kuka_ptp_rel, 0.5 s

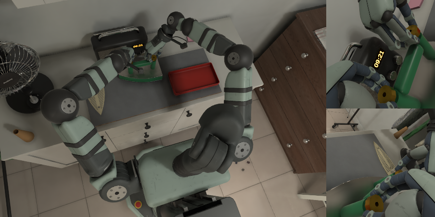R joints 126 15 35 71 0 -63 -90, 547 -62 148, 1 -2 -100, -21 98 -2, 19, tips 13 22 104, 21 54 106, 5 55 105, -8 34 49. L joints 136 18 48 101 34 -7 -30, 547 49 148, 0 -1 -100, -89 45 0, 20, tips 12 -24 104, 20 -56 105, 5 -56 105, -9 -35 49. Torso joints 630. Base. Camera 42 139 1016, 28 -18 -94, -30 -95 10

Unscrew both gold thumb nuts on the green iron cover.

R: PTP_REL {A1 -7.36, A2 -6.96, A3 -1.17, A4 -16.81, A5 -8.60, A6 -20.82, A7 -11.53}
R: GRIP(4.7)
R: SET_ring({ring_x 0.0, ring_y 1.9, ring_z -1.5})
L: PTP_REL {A1 0.83, A2 -8.84, A3 2.06, A4 -1.64, A5 13.85, A6 1.68, A7 25.48}
L: GRIP(4.8)
L: SET_ring({ring_x 0.0, ring_y -0.8, ring_z -1.6})
